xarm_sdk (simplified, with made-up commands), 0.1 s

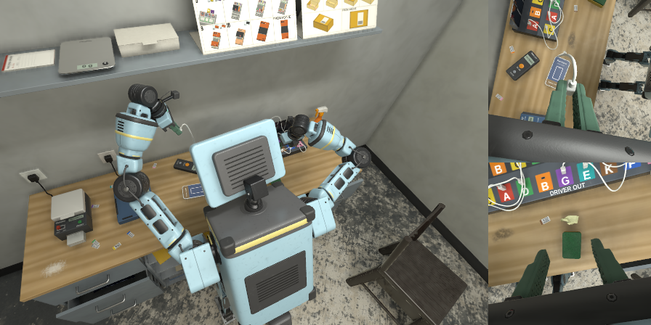R 431 -343 1104, 27 1 -96, 0 -100 -1, 55. L 500 169 1330, -1 -42 -91, -100 0 1, 10. Base. Camera -236 252 2036, 54 -30 -78, -40 -91 6
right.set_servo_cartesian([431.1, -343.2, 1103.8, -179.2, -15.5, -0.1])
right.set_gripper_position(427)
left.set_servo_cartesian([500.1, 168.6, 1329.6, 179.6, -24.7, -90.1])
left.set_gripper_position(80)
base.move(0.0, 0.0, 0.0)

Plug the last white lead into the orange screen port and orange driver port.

right.set_servo_cartesian([430.6, -342.8, 1104.1, -179.2, -15.5, -0.1])
left.set_servo_cartesian([499.5, 169.1, 1329.9, 179.7, -24.7, -90.1])
left.set_gripper_position(0)
base.move(0.0, -27.3, 0.0)
